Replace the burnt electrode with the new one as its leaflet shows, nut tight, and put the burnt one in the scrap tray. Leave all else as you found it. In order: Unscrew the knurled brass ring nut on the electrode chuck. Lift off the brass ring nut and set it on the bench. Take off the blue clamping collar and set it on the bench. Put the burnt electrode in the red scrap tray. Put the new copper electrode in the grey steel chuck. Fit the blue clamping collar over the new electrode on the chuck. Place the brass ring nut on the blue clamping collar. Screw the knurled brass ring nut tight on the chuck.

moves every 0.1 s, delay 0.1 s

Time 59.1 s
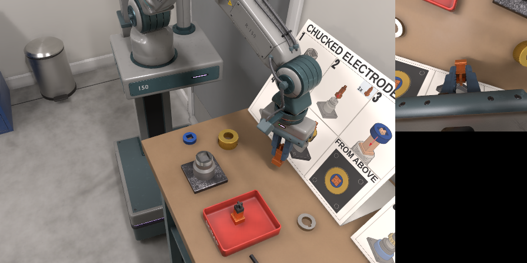C545 R548657392500600499426500567016e497567457

R465465497501509500500
R455478496501512500500
R450489496500514500500
R448497496500514500500
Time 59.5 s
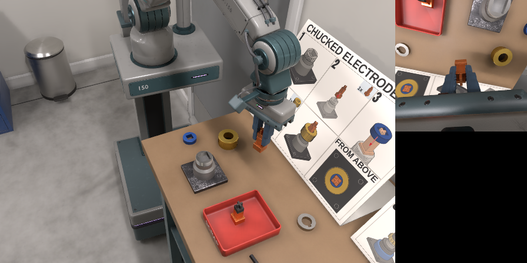C545 R531647390500600500438500579016e487559461

R447499496500514500500
R448499496500514501500
R451500496500513501500
R465505497500509500500e492496503
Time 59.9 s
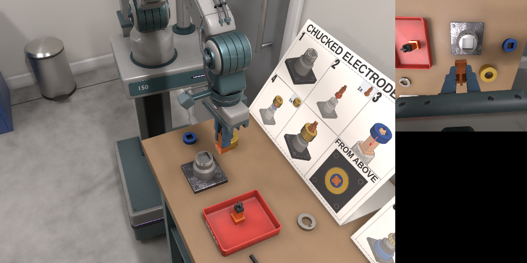C545 R511646389500600500453500588016e480555464

R479510498500506500500
R493508500
hold
R499499500
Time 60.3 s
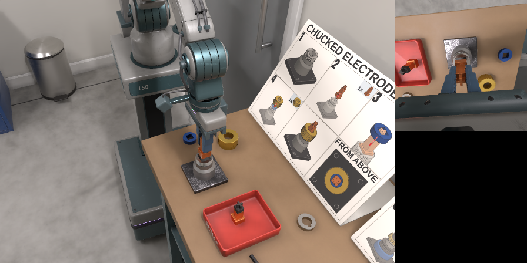C545 R504650388500600500460500592016e478554464

hold
hold
R500501500
R500504500
R500505500
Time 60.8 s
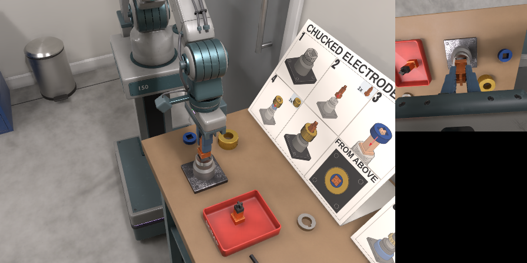C545 R503650388500600500460500592016e478555464

R500505500
R500505500
R500505501
R500505501
